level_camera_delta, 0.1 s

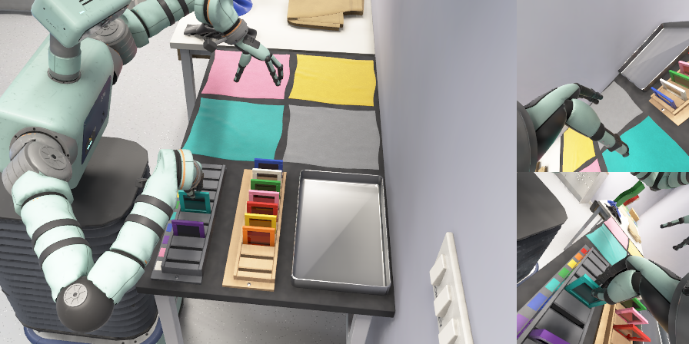R -148 879 841, 4 100 4, 19 -5 98, 1, tips 13 32 104, 19 45 105, 4 46 105. L -4 740 1079, 0 100 0, -99 0 11, 81, tips 13 10 103, 18 -89 104, 3 -90 105. Base. Camera 973, 0 70 72, 100 0 0

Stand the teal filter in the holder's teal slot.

R500505500500500500499t504517493i498489495m500494497 L500500500500500500500 B500500500
